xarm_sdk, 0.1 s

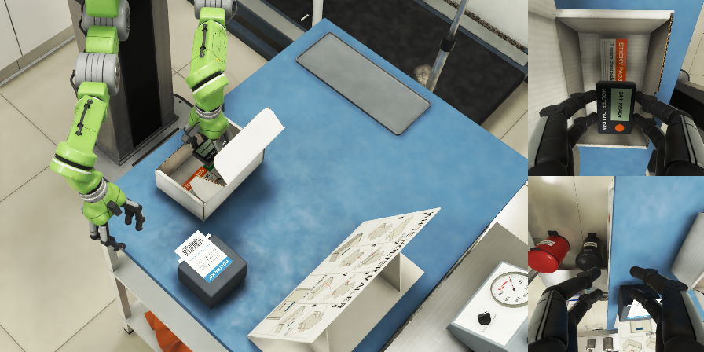R 469 -518 109, 33 12 -94, -9 99 10, 40, tips 18 -28 146, 18 28 147, -18 28 147, -18 -28 147. L 445 -212 105, 2 2 -100, -100 -6 -3, 49, tips 19 32 147, 18 -33 146, -18 -33 146, -18 32 147. Base. Camera 1141 -946 1581, -31 44 -84, 75 66 7
right.set_servo_cartesian([469.1, -517.8, 108.7, 174.2, 19.7, -176.9])
right.set_gripper_position(271)
right.move_thumb(18.1, -28.3, 146.4)
right.move_index(18.4, 27.8, 146.5)
right.move_middle(-18.4, 28.3, 146.7)
right.move_ring(-18.4, -28.0, 146.9)
left.set_servo_cartesian([444.8, -212.2, 105.4, -178.5, 1.0, -86.8])
left.set_gripper_position(333)
left.move_thumb(18.7, 32.2, 146.8)
left.move_index(18.4, -33.2, 146.4)
left.move_middle(-18.4, -33.5, 146.3)
left.move_ring(-18.4, 32.0, 146.5)
base.move(0.0, 0.0, 0.0)

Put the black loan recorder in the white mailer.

right.set_servo_cartesian([469.3, -517.9, 108.6, 174.1, 19.8, -176.9])
right.move_thumb(18.1, -28.4, 146.4)
right.move_index(18.4, 27.9, 146.4)
right.move_middle(-18.4, 28.4, 146.6)
right.move_ring(-18.4, -28.4, 146.8)
left.set_servo_cartesian([453.6, -258.7, 94.2, -179.7, 0.2, -86.8])
left.set_gripper_position(232)
left.move_thumb(18.7, 17.2, 143.2)
left.move_index(18.4, -11.6, 141.0)
left.move_middle(-18.4, -12.0, 140.9)
left.move_ring(-18.4, 12.3, 141.4)
